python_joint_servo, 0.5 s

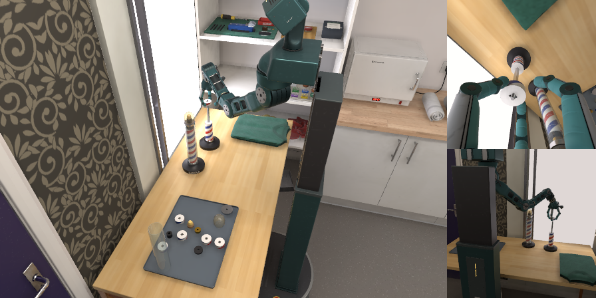R joints 43 46 71 -17 -80 -156, 484 -419 315, 0 0 -100, -34 94 0, 52, tips 0 -34 153, 29 17 152, -30 17 153. Torso joints 789. Base. Camera -56 1059 1271, 23 -73 -64, -96 -29 -1
arm.servo_j([0.750, 0.796, 1.242, -0.298, -1.403, -2.719])
arm.gripper.move(0.052)
arm.move_thumb(0.000, -0.034, 0.153)
arm.move_index(0.029, 0.017, 0.152)
arm.move_middle(-0.030, 0.017, 0.153)
torso.move(0.789)
base.move(0.000, 0.000, 0.000)

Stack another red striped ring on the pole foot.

arm.servo_j([0.766, 0.708, 1.247, -0.273, -1.271, -2.672])
arm.gripper.move(0.037)
arm.move_thumb(0.000, -0.032, 0.152)
arm.move_middle(-0.027, 0.015, 0.151)
base.move(0.000, 0.000, -0.001)
